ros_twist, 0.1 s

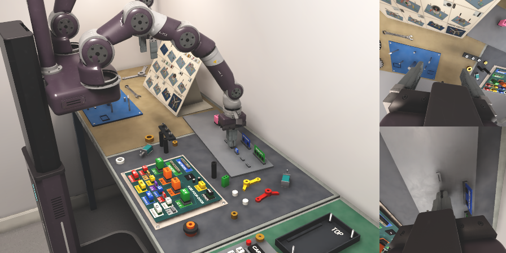R 501 -311 31, 0 0 -100, 99 -17 0, 4. L 388 147 289, 0 0 -100, 0 -100 0, 94. Base. Camera -301 -1407 846, 43 76 -48, 86 -51 -3

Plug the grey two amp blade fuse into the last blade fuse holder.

right_twist: {linear: {x: -0.040, y: -0.023, z: 0.125}, angular: {x: 0.00, y: 0.00, z: 0.00}}
right_gripper: {position: 0.000}
left_twist: {linear: {x: 0.000, y: 0.000, z: 0.000}, angular: {x: 0.00, y: 0.00, z: 0.00}}
left_gripper: {position: 0.094}
cmd_vel: {linear: {x: 0.000, y: 0.000}, angular: {z: 0.00}}
